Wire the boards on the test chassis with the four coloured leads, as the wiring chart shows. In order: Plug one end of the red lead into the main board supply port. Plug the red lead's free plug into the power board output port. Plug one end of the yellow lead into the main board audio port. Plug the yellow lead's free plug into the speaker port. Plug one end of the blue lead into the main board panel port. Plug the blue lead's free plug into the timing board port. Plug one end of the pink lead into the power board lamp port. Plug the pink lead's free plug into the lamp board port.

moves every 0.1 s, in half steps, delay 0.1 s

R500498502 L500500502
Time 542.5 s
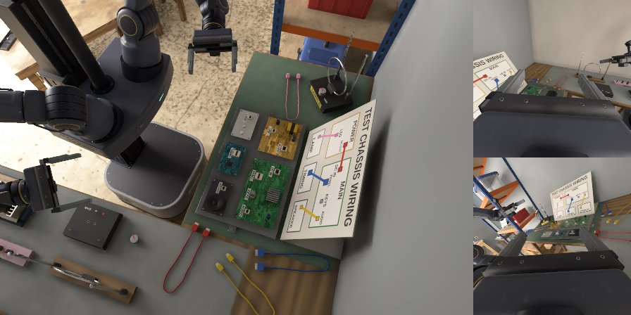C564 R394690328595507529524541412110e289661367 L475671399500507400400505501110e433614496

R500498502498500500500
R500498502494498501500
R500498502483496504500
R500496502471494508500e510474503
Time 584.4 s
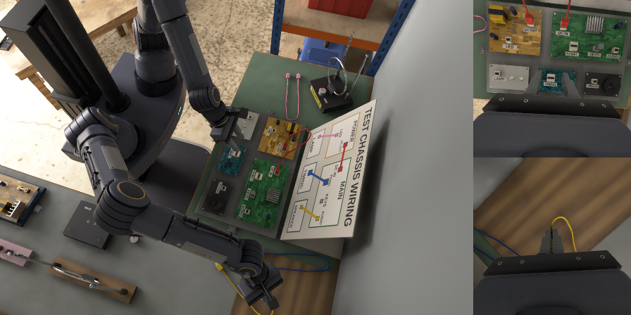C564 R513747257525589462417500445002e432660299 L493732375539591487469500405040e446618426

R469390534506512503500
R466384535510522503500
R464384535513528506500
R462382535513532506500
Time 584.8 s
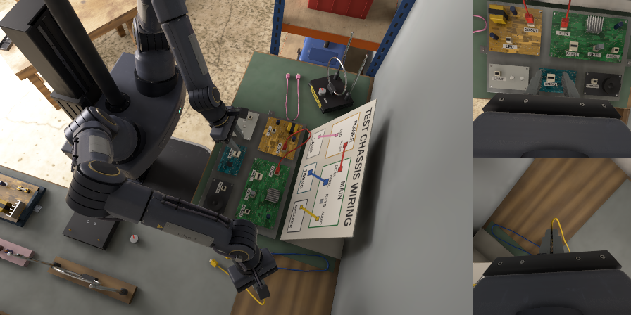C564 R506724263519591464411501455002e424644303 L493732375539591487469500405040e446618426

R464384535513532506500e480462523
R464382537513532506500
R464384539514530504500
R465386545514530504500
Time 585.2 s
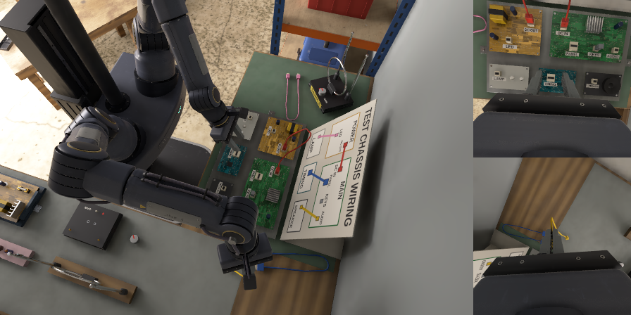C564 R498700270508595470403501477002e419635309 L493732375539591487469500405040e446618426

R468390554514532502500
R470398566514532500500
R472406581514532500500 L498500500
R477428598514532500500 L491502480
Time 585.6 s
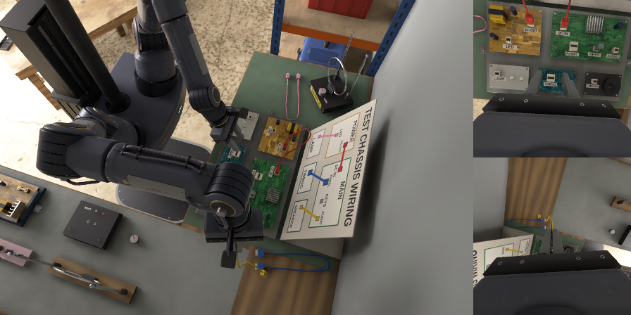C564 R492677282502598478400502500002e416627316 L493732375539591487469500405040e446618426

R485450613516532500500 L484504457
R494478622516532500500 L477506436499500496500
R499498627514530498500 L473506425497500491500
R501510617510522499500 L472506429493500481500
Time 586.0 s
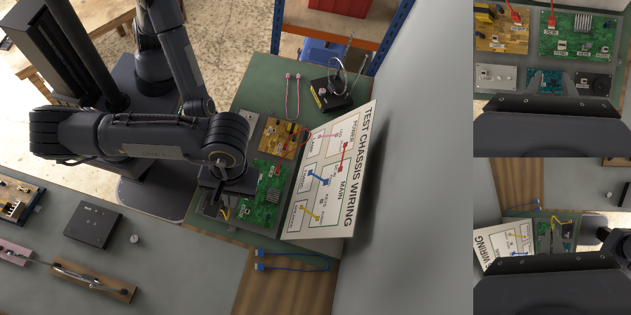C564 R489669306498599489403501523002e413622322 L489734364541590487469501405040e445621420

R503514606506514499500 L477506438490500470500
R505518588 L478504444489500466500e374540425
R504522580 L478502444487500466500
R503520563 L483500453488502470500
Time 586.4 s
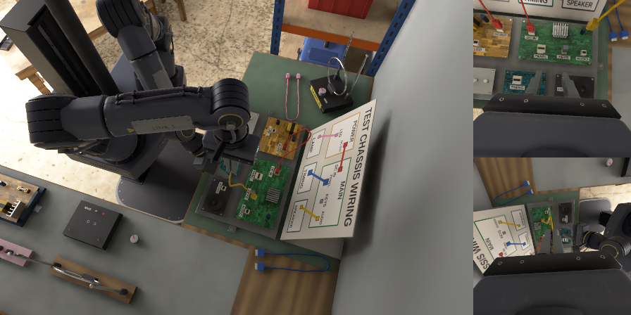C564 R490673327498600493405500532002e413620326 L485735350559579482469501405040e426627405

R503518549 L487500464491502476500
R504516539 L492500474494500483500
R502512529e509504495 L492500483496500489500
R500506514
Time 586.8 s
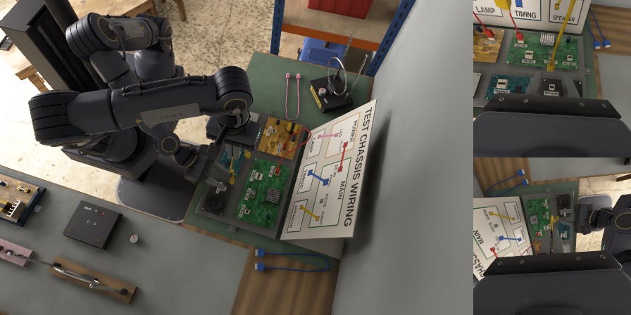C564 R491677336498600493405500531002e415620328 L482735343570568477469500405040e407637396

hold
hold
hold
hold
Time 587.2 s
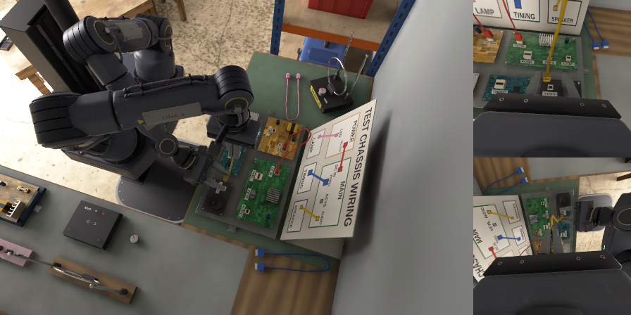C564 R491678337498600493405500531002e415620327 L482736342571567477468500405040e405639395

hold
R499498504
hold
hold
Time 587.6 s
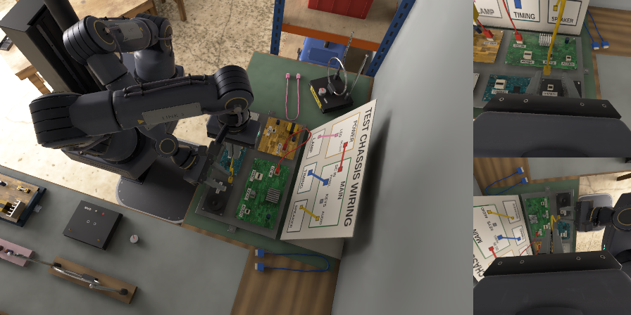C564 R491677337498600493405500531002e415620327 L482736342571567477468500405040e405639395

R500498502
hold
hold
hold
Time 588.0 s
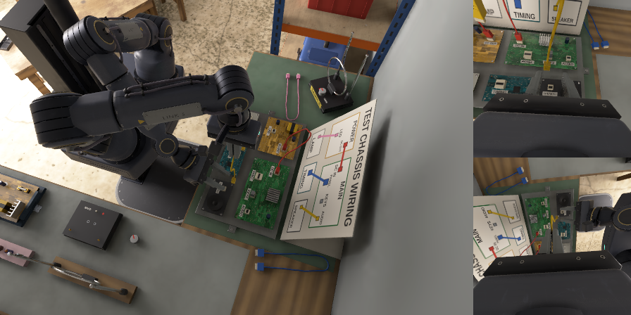C564 R491677337498600493405500531002e415620327 L482736342571567477468500405040e405639395

hold
hold
hold
hold
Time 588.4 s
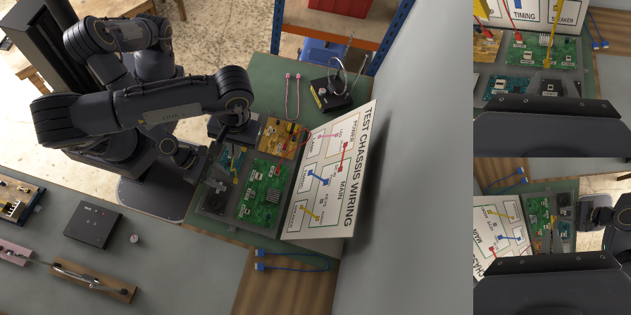C564 R491677337498600493405500531002e415620327 L482736342571567477468500405040e405639395

hold
hold
hold
hold
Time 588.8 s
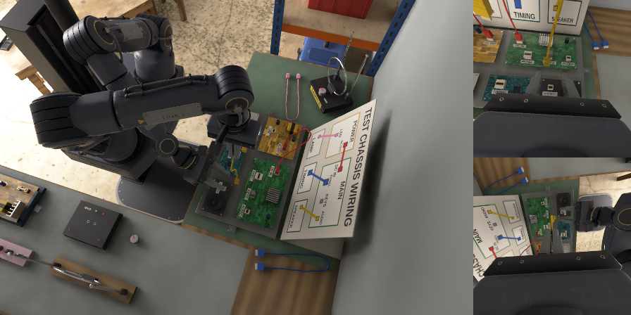C564 R491677337498600493405500531002e415620327 L482736342571567477468500405040e405639395

hold
hold
hold
hold
